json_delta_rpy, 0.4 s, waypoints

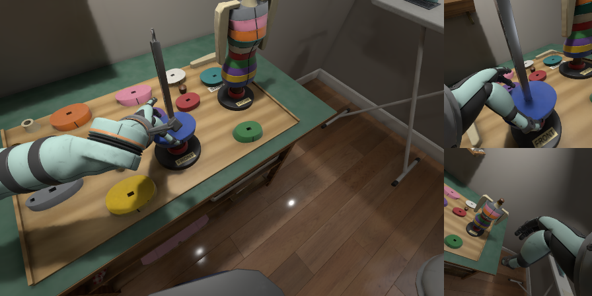R 421 -374 464, 17 1 -99, 98 8 17, 51, tips 13 8 104, 18 71 105, 3 71 105. L 527 7 125, 25 -48 -84, -95 -29 -11, 81, tips 14 12 101, 21 -115 88, 3 -86 107. Base. Head -14 43. Camera 190 -22 507, 53 -18 -83, -24 -97 6

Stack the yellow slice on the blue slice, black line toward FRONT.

{"right": {"position": {"x": -0.6, "y": -0.2, "z": 0.1}, "rotation": {"roll": -0.1, "pitch": 0.0, "yaw": 0.0}, "thumb": {"thumb_x": 0.1, "thumb_y": 0.1, "thumb_z": 0.0}, "index": {"index_x": 0.0, "index_y": -0.1, "index_z": 0.0}, "middle": {"middle_x": 0.1, "middle_y": 0.5, "middle_z": -0.1}}, "left": {"position": {"x": -9.5, "y": 16.5, "z": 30.0}, "rotation": {"roll": 0.1, "pitch": 0.0, "yaw": 0.0}, "thumb": {"thumb_x": -1.1, "thumb_y": 5.5, "thumb_z": -2.1}, "index": {"index_x": -2.7, "index_y": 12.2, "index_z": 8.9}, "middle": {"middle_x": 0.4, "middle_y": -11.8, "middle_z": -6.7}}, "base": {"forward": -0.1, "left": 0.1, "turn_left": 0.0}}
